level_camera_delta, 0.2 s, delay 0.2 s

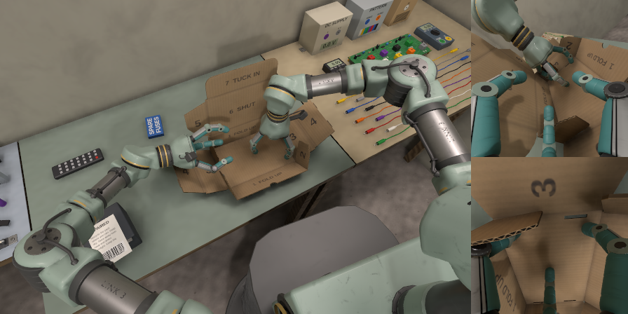R 120 745 500, 0 100 -1, -17 -1 -99, 97, tips 0 -55 147, 53 30 147, -46 27 147. L -30 649 439, 92 18 35, 31 23 -92, 73, tips 0 46 146, 40 -23 147, -35 -22 147. Base. Camera 763, 1 85 52, 100 -1 0

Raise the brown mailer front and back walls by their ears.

R501444497502515500474t500516500i488494500m513492500 L499507500498500499512t500500500i500500500m479501499 B500500500
